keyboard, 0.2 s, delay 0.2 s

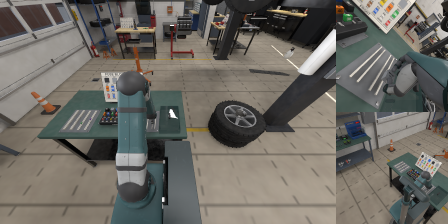R -127 735 598, 0 100 0, 1 0 100, 13, tips 18 27 107, 17 65 108, 6 43 68. Base. Head -90 47. Camera 817, 0 73 69, 100 0 0

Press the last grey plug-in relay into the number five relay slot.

> d1 r8 w40 x13 middle 0 0 -1
